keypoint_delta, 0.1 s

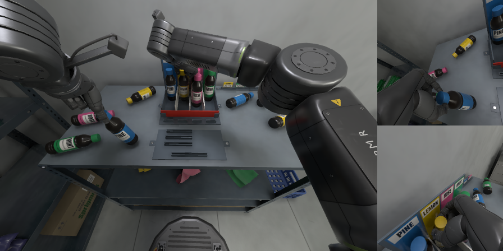R -25 244 533, -26 80 54, 91 2 41, 14, tips 15 27 124, 15 66 125, 7 45 62, -10 43 56, -22 42 51. L -232 233 251, 0 100 0, 58 0 -81, 13, tips 15 -28 124, 15 -66 125, 6 -45 63, -10 -43 56, -22 -42 51. Base. Head 2 40. Camera 1289, 0 74 67, 100 0 0

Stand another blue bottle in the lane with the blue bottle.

R500498500496500498504501502t500497500i500503499m500500500r500499500l501499501 L500498500492501510507500490t501485496i502515495m500500500r500500500l501500501
